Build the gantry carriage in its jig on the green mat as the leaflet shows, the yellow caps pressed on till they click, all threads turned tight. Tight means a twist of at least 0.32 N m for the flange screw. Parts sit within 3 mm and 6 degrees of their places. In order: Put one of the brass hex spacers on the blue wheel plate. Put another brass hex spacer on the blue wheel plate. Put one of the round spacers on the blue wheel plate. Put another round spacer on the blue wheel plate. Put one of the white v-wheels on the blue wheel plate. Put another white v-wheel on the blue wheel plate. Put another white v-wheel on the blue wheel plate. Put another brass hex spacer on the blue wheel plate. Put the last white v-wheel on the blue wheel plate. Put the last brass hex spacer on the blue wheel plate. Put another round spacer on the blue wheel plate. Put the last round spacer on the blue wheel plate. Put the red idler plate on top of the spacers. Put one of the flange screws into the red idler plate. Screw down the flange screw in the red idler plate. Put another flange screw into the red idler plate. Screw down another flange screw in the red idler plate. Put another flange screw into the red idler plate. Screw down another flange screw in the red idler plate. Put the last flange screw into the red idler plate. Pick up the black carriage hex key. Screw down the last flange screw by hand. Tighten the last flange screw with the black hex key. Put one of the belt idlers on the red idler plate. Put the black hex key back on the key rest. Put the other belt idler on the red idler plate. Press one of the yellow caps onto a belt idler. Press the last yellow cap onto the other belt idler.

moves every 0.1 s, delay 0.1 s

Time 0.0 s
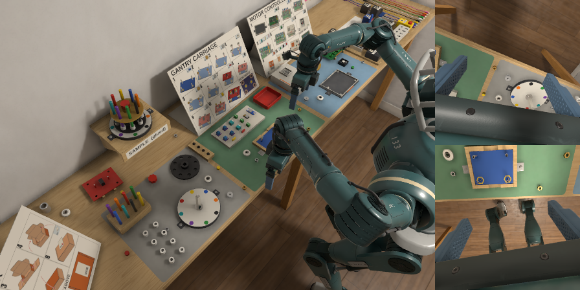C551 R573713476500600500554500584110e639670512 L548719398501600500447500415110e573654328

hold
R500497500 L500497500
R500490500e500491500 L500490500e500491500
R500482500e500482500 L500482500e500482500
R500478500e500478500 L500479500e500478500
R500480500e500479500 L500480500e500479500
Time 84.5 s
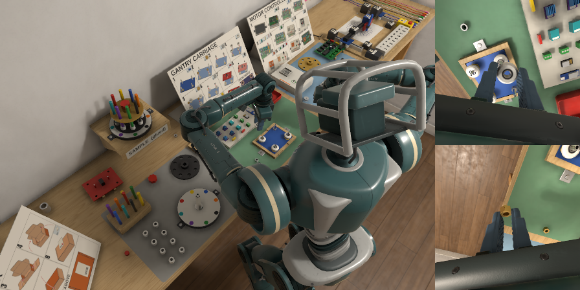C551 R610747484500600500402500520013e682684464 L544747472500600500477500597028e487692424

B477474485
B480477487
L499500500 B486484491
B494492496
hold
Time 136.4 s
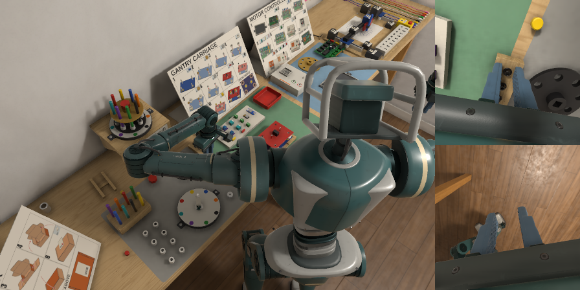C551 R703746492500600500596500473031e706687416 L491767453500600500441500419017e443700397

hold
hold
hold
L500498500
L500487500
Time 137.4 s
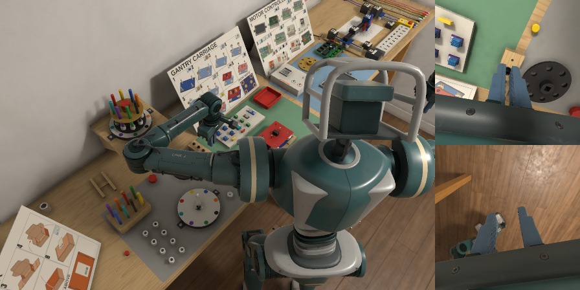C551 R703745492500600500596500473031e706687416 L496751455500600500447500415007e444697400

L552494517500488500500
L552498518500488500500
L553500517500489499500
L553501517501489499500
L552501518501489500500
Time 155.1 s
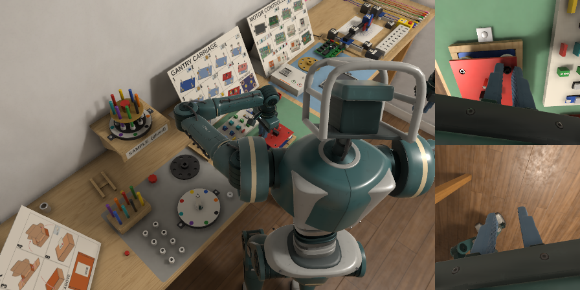C551 R703745492500600500596500473031e706687416 L545761471500600500431500572014e475706446

L500500500500442499500
L500500499500442499500
L500500500500443499500
L501500500501443499500e500504499
L501500500501442500500
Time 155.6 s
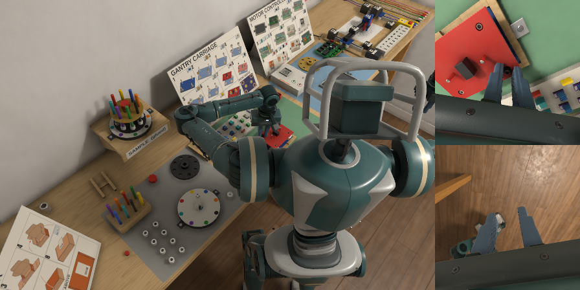C551 R703745492500600500596500473031e706687416 L545761471500600500402500482014e475709445

L500500500500442500500
L500501500500442499500e500506498
L500500500500442499500
L500500500500446499500
L500500500501467500500
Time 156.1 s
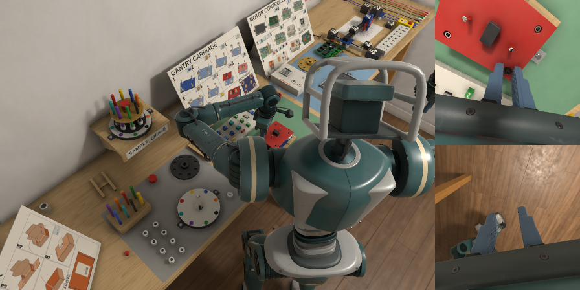C551 R703745492500600500596500473031e706687416 L545761471500600500482500402014e476713444

L499500500501489500500
L500500500500498500500
hold
L500500500500504500486
L500500500500525500500
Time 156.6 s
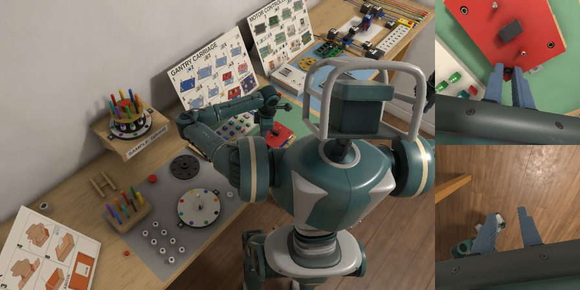C551 R703745492500600500596500473031e706687416 L545761472500600500502500400014e476714444

L500500500500547500500
L500500500500556501500e498491502
L500500500500558501500
L500500500499558501500
L500500500499558501500
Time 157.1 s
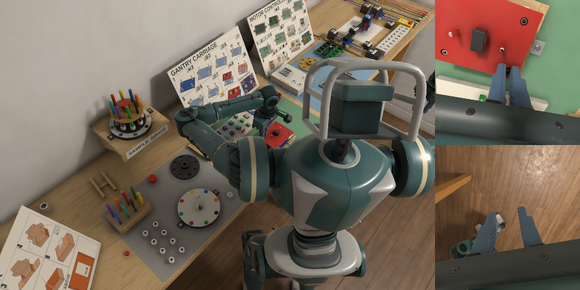C551 R703745492500600500596500473031e706687416 L545761471500600500422500438007e476710445

L500500500500558501500e499491502
L500500500500558501500
L500500500500558501500
L500500500500558501500
L500500500500558501500
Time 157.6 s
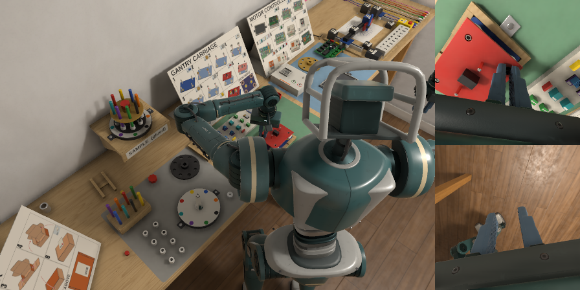C551 R703745492500600500596500473031e706687416 L545761471500600500410500543007e475706445

L500500500499558501500
L500500500499557501500e501493502
L500500500500557501500
L500500500500558501500
L500500500500558501500
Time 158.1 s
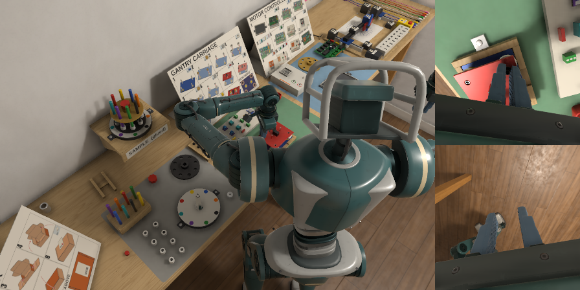C551 R703745492500600500596500473031e706687416 L545761471500600500486500599007e475704446

L500500500500558501500
L500500500500558501500e499492501
L500500500500558501500
L500500500499558501500
L500500500499558501500
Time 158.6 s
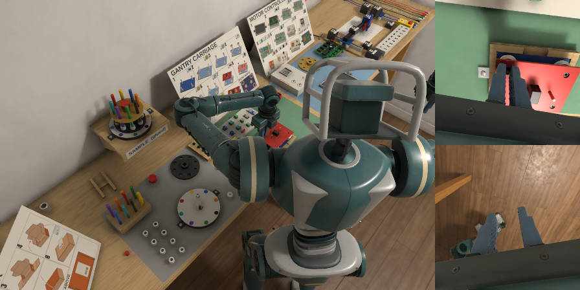C551 R703745492500600500596500473031e706687416 L545761471500600500588500547007e475701447

L500500500500558500500
L500500500500558500500
L500500500500558501500e500493501
L500500500500557501500
L500500500500550501510
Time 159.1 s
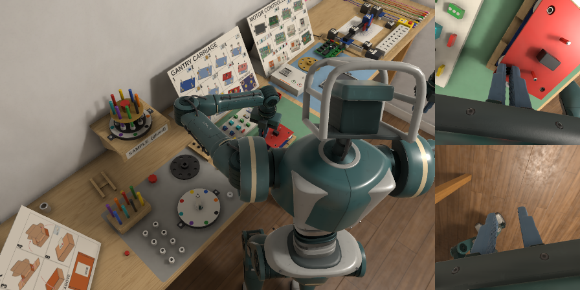C551 R703745492500600500596500473031e706687416 L545761471500600500587500451007e475699447

L500500500500509500507
L500500500500465500500
L500500500500445500500e500503500
L500500500500442499500
L500500500500442499500
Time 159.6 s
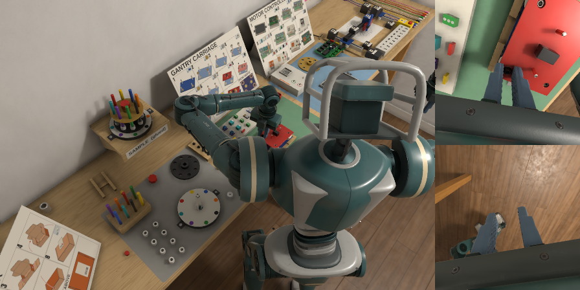C551 R703745492500600500596500473031e706687416 L545761471500600500595500468014e475700447

L500500500500442499500e501503500
L500500500500442499500
L500500500500442500500
L500500500500443500500
L500500500501443500500e500501500
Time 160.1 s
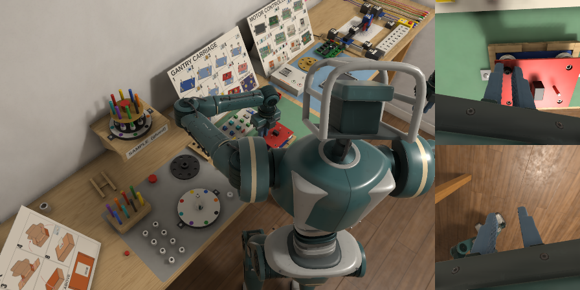C551 R703745492500600500596500473031e706687416 L545761471500600500578500562014e475702446

L500500500501442499500
L500500500500442499500
L500500500500442499500
L500500500500442500500
L500500500500442500500e501503500
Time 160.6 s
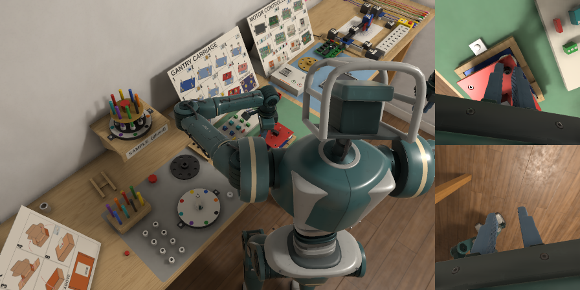C551 R703745492500600500596500473031e706687416 L545761471500600500469500595014e475705446

L500501500500442499500
L500500500501443499500
L500500500501443499500
L500500500500442499500e500504499
L500500500500442499500
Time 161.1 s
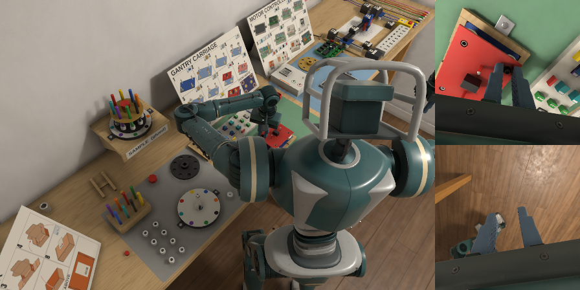C551 R703745492500600500596500473031e706687416 L545761471500600500403500526014e475708445

L500500500500442499500
L500500500500442499500
L500500500500442500500e501504500
L500500500500442500500
L501500500500443499500
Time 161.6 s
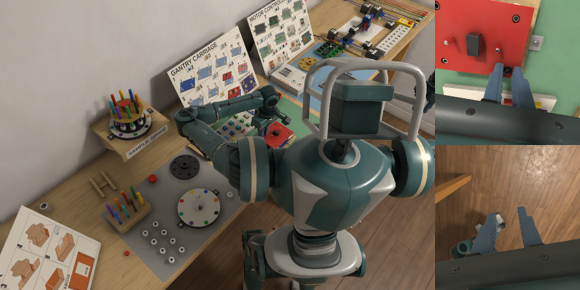C551 R703745492500600500596500473031e706687416 L545761471500600500434500425014e476711445

L500500500500451499486
L500500500500491500500
L500500500500535501500e500493502
L500500500500554501500
L500500500500558500500
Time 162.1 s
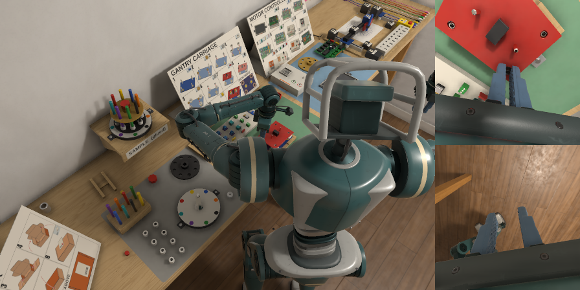C551 R703745492500600500596500473031e706687416 L545761472500600500456500410007e476711445

L500500500500558500500
L500500500500558501500e499491502
L500500500500558501500
L500500500499558501500
L500500500499558501500
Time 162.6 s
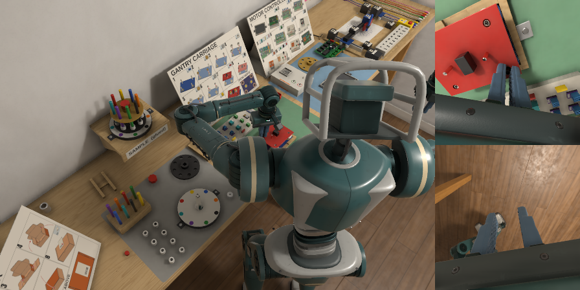C551 R703745492500600500596500473031e706687416 L545761472500600500401500488007e475708445

L500500500500558501500
L500500500500558501500
L500500500500558501500e500491502
L500500500500558501500
L500500500500558501500
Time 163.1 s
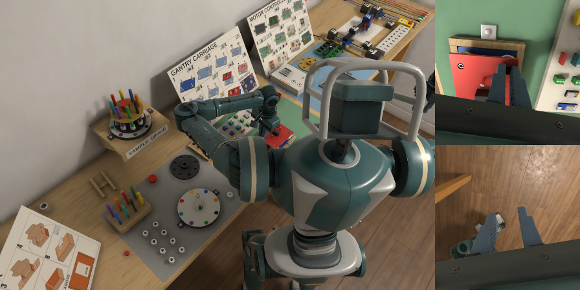C551 R703745492500600500596500473031e706687416 L545761472500600500455500589007e475704446

L500500500499557501500
L500500500499558501500
L500500500500558501500
L500500500500558500500e498493500
L500500500500558500500
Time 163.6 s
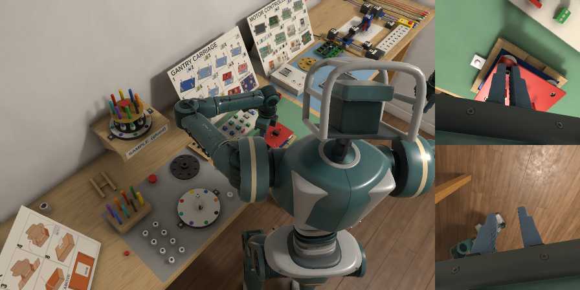C551 R703745492500600500596500473031e706687416 L545761472500600500560500580007e475702446

L500500500500558501500
L500500500500557501500
L500501500500558501500
L500500500500558501500
L500500500499558501500e502493502
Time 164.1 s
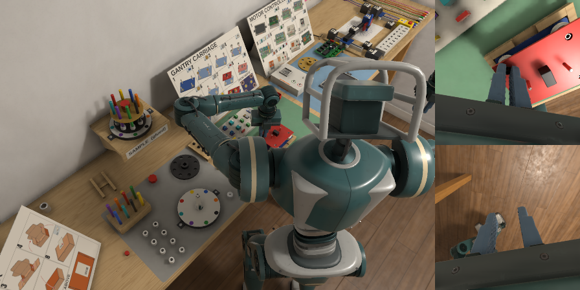C551 R703745492500600500596500473031e706687416 L545761472500600501598500482007e475700447

L500500500499558501500
L500500500500553501500
L500500500500533500500
L500500500500512500500
hold
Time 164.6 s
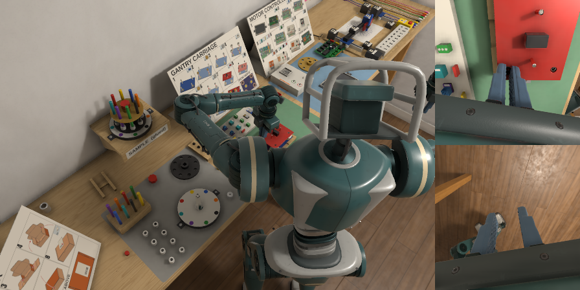C551 R703745492500600500596500473031e706687416 L545761472500600500552500415007e475698447

hold
L500500500500477500510
L500500500500454500507
L500500500500447499500e501502500
L500501500501446499500
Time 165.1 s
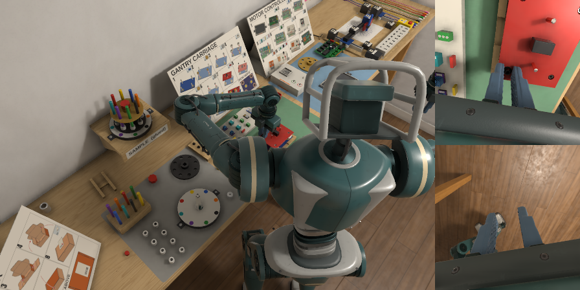C551 R703745492500600500596500473031e706687416 L545761472500600500583500445014e475699447

L499500500501446500500
L499500499500446500500
L500500500500446499500e501503500
L500500500500447499500
L500500500500447499500
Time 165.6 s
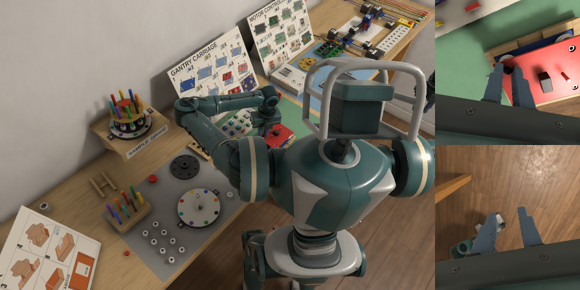C551 R703746492500600500596500473031e706687416 L545761472500600500590500543014e475701446

L500500500500446499500e501502500
L500500500500446500500
L500500500501446500500
L500500500501447500500
L500500500500447499500
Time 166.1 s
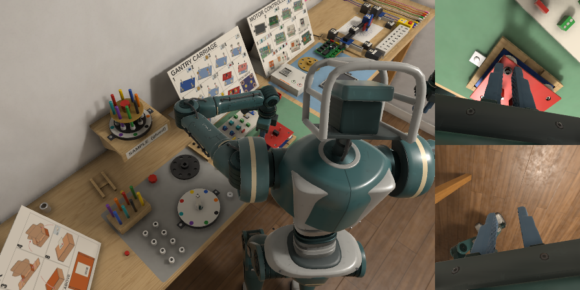C551 R703745492500600500596500473031e706687416 L545761471500600500520500598014e475703446

L500501500500446499500e499502499
L500500500500446499500
L500500500500446499500
L500500500500446499500
L500500500500447500500
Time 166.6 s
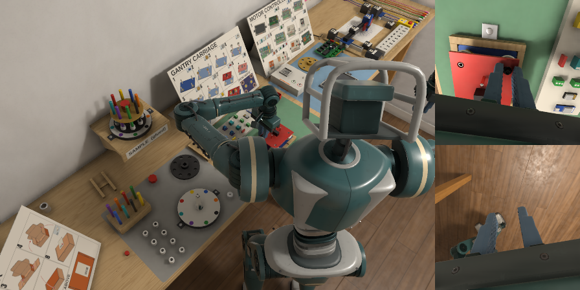C551 R703745492500600500596500473031e706687416 L545761471500600500420500559014e475706445

L500500500500454500486
L501500500500492500500e500497501
L500500500500533500500
L500500500500551500500
L500500500500554501500
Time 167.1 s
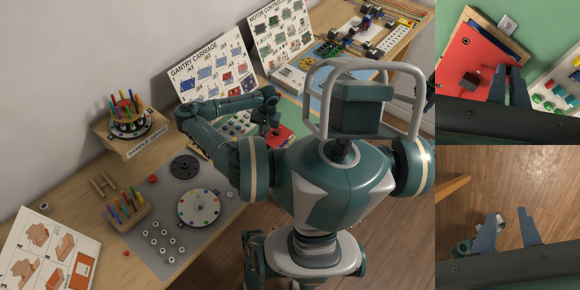C551 R703745492500600500596500473031e706687416 L545761472500600500408500539007e475706446

L500500500500553501500
L500500500500553501500
L500500500500554501500
L500500500499554501500e501493502
L500500500499554501500
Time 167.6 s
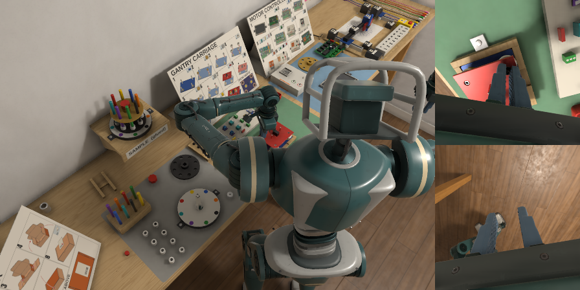C551 R703745492500600500596500473031e706687416 L545761472500600500496500600007e475703446

L500500500500554501500
L500500500500553500500
L500500499500553500500
L500500499500554501500
L500500500500554501500e502493502
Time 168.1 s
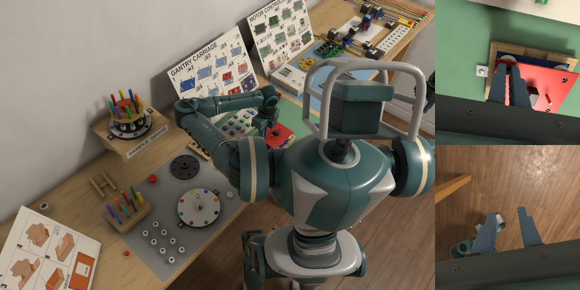C551 R703745492500600500596500473031e706687416 L545761472500600500583500555007e475702446

L500500500499554501500
L500500500500554501500
L500500500500553501500
L500500500500553501500
L500500500499554501500
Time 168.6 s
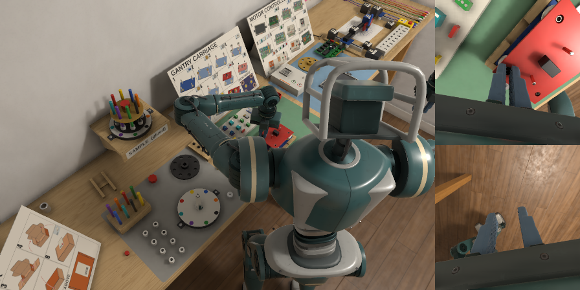C551 R703745492500600500596500473031e706687416 L545761472500600500594500467007e475699447

L500500500499550501500e500494501
L500500500500531500500
hold
L500500500500502500500
hold
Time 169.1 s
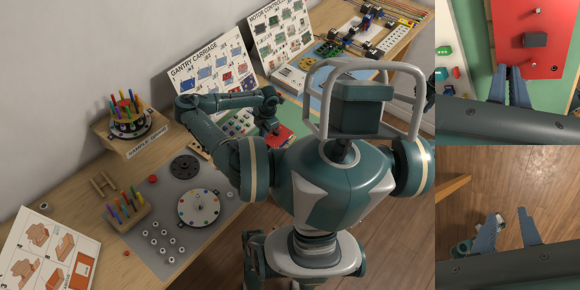C551 R703745492500600500596500473031e706687416 L545761472500600500552500414007e475698447

L500500500500500500510
L500500500500500500508
hold
hold
L500498500
L499487500500499500500
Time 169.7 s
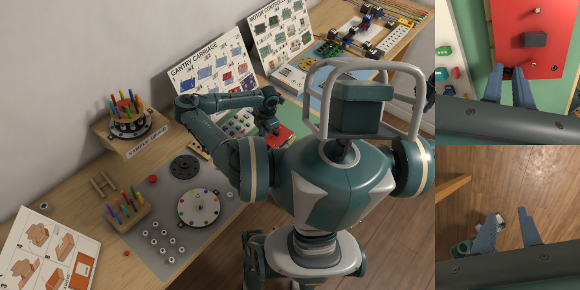C551 R703745492500600500596500473031e706687416 L545761471500600500552500414015e475698447

L496475499500496500500
L481477496500482500503
L462486492500467500500
L451494489500460500500
L447499488500459500500e462497460
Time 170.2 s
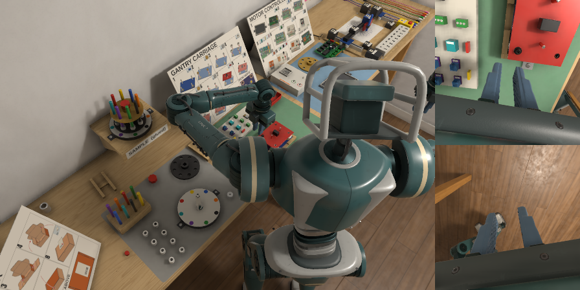C551 R703746492500600500596500473031e706687416 L537752470500600500573500431018e468694441

L447500488500459500500e464496456
L447500489500458500500e468496454
L447500488500458500500
L447501488500459500500
L447505488500458500500
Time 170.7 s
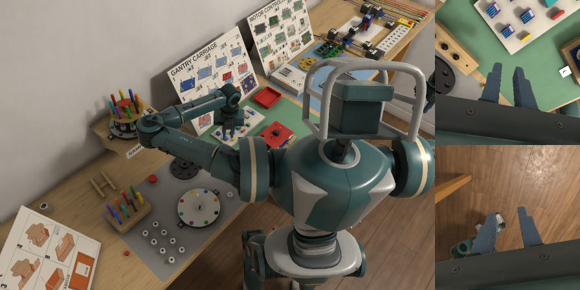C551 R703745492500600500596500473031e706687416 L504752462500600500599500513018e447693411

L452510489500459500500
L467518493500466500500
L483525496500476500500
L494517499500487501500
L499505500
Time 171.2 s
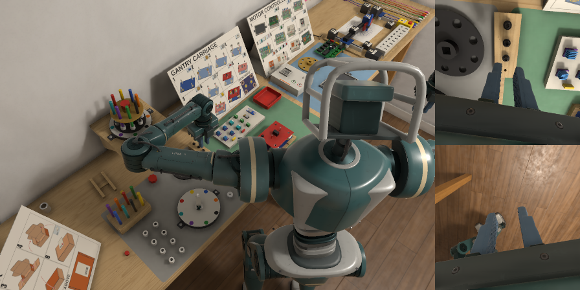C551 R703745492500600500596500473031e706687416 L486759458501600500574499567018e443694398

L500500500500500500500
L500500500
L500500501500498500500
L501501501500484500500
L500502500500469500500
